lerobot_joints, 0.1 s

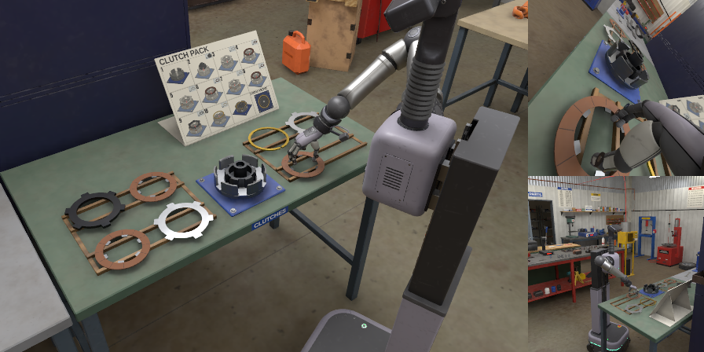R joints 144 62 6 133 -120 -16 34, 386 -161 31, 0 0 -100, 73 69 0, 52, tips 13 7 105, 20 71 106, 5 72 105, -8 34 55. Torso joints 778. Base. Camera -144 945 928, 41 -67 -62, -84 -54 2
{"j1.pos": 144.0, "j2.pos": 61.9, "j3.pos": 6.4, "j4.pos": 132.8, "j5.pos": -120.2, "j6.pos": -16.3, "j7.pos": 34.0, "grip.pos": 65, "thumb_x.pos": 13.0, "thumb_y.pos": 7.0, "thumb_z.pos": 104.5, "index_x.pos": 19.7, "index_y.pos": 71.4, "index_z.pos": 105.5, "middle_x.pos": 5.5, "middle_y.pos": 71.9, "middle_z.pos": 105.1, "ring_x.pos": -8.2, "ring_y.pos": 33.7, "ring_z.pos": 55.2, "t1.pos": 778.0, "forward.pos": 0.0, "left.pos": 0.0, "turn_left.pos": 0.0}

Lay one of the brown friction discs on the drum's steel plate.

{"j1.pos": 138.6, "j2.pos": 64.5, "j3.pos": 10.2, "j4.pos": 131.7, "j5.pos": -124.4, "j6.pos": -17.9, "j7.pos": 35.3, "grip.pos": 72, "thumb_x.pos": 13.0, "thumb_y.pos": 3.0, "thumb_z.pos": 104.5, "index_x.pos": 19.7, "index_y.pos": 76.4, "index_z.pos": 105.5, "middle_x.pos": 5.5, "middle_y.pos": 75.9, "middle_z.pos": 105.1, "ring_x.pos": -8.2, "ring_y.pos": 33.7, "ring_z.pos": 54.9, "t1.pos": 778.1, "forward.pos": 0.2, "left.pos": -0.1, "turn_left.pos": 0.0}
